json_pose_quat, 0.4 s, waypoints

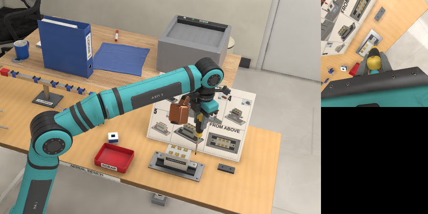R 556 -501 270, 0 0 -100, -53 -85 0, 31. Camera -531 -771 1230, 72 29 -63, 41 -91 6
{"arm": {"position": [0.556, -0.501, 0.270], "rotation": [0.001, -0.961, 0.277, 0.000], "gripper": 0.031}}

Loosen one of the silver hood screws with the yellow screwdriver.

{"arm": {"position": [0.558, -0.499, 0.232], "rotation": [0.000, -0.962, 0.272, -0.001], "gripper": 0.022}}
